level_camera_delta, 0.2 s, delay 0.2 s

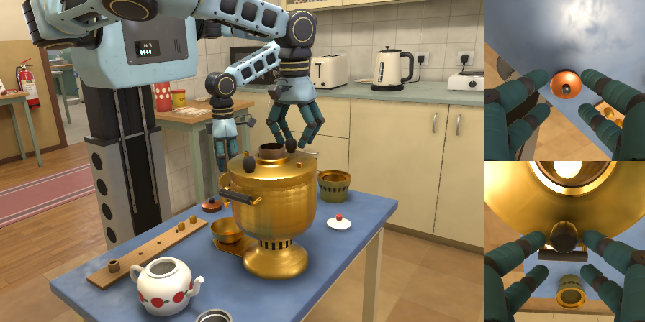R 102 220 765, 0 100 0, -82 0 58, 31, tips 18 -24 131, 19 24 131, -19 24 131, -19 -24 131. L -64 344 985, 0 100 0, 18 0 -98, 28, tips 19 22 131, 19 -22 131, -19 -22 131, -19 22 131. Base. Camera 476, -2 33 95, 100 6 0

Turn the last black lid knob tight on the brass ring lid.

R482500502500383500500i500500500m500499500r500500500 L500500500500500500499t500500500i500500500m500500500r500500500 B500500500
